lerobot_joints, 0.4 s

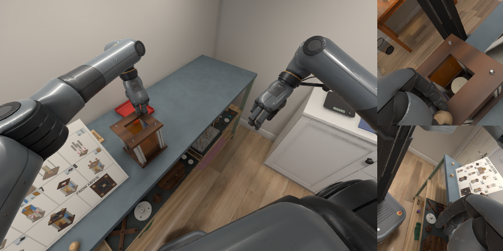R joints -14 76 27 114 122 -101 -76, 368 -400 244, -1 1 -100, -17 99 1, 54, tips 17 11 123, 27 82 125, 6 82 125, -13 40 67. L joints 86 14 -66 43 99 -99 -115, 642 10 199, 29 10 -95, 89 33 31, 18, tips 17 -29 123, 25 -63 125, 6 -65 124, -13 -42 57. Torso joints 739. Base. Camera 122 -28 641, 61 -23 -76, -35 -94 0
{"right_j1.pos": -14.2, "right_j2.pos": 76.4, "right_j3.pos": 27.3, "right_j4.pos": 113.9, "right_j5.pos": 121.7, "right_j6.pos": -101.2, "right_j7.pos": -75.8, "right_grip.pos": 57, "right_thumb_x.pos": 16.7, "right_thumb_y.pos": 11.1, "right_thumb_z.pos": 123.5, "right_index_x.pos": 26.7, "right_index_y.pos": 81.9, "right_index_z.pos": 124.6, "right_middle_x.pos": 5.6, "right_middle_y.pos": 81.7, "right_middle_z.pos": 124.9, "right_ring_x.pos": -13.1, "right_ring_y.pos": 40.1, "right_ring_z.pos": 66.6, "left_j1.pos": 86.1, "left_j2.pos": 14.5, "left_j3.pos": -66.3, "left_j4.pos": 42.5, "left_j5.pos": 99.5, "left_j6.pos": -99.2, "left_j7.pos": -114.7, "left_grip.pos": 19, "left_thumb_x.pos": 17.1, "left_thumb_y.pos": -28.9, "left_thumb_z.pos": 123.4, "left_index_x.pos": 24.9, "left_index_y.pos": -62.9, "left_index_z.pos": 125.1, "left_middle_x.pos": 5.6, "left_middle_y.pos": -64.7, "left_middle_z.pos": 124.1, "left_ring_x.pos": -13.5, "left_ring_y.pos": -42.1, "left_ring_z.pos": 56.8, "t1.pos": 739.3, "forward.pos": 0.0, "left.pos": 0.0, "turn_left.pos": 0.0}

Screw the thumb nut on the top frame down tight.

{"right_j1.pos": -14.0, "right_j2.pos": 76.5, "right_j3.pos": 27.3, "right_j4.pos": 113.7, "right_j5.pos": 121.8, "right_j6.pos": -101.3, "right_j7.pos": -75.8, "right_grip.pos": 57, "right_thumb_x.pos": 16.8, "right_thumb_y.pos": 11.3, "right_thumb_z.pos": 123.5, "right_index_x.pos": 27.1, "right_index_y.pos": 82.4, "right_index_z.pos": 124.6, "right_middle_x.pos": 5.6, "right_middle_y.pos": 81.0, "right_middle_z.pos": 124.9, "right_ring_x.pos": -13.2, "right_ring_y.pos": 40.3, "right_ring_z.pos": 66.5, "left_j1.pos": 88.4, "left_j2.pos": 12.5, "left_j3.pos": -73.0, "left_j4.pos": 43.6, "left_j5.pos": 94.6, "left_j6.pos": -106.0, "left_j7.pos": -160.7, "left_grip.pos": 4, "left_thumb_x.pos": 17.2, "left_thumb_y.pos": -37.8, "left_thumb_z.pos": 121.3, "left_index_x.pos": 23.9, "left_index_y.pos": -56.1, "left_index_z.pos": 123.1, "left_middle_x.pos": 5.6, "left_middle_y.pos": -60.6, "left_middle_z.pos": 122.8, "left_ring_x.pos": -13.3, "left_ring_y.pos": -41.3, "left_ring_z.pos": 57.3, "t1.pos": 738.2, "forward.pos": 0.0, "left.pos": 0.0, "turn_left.pos": 0.0}
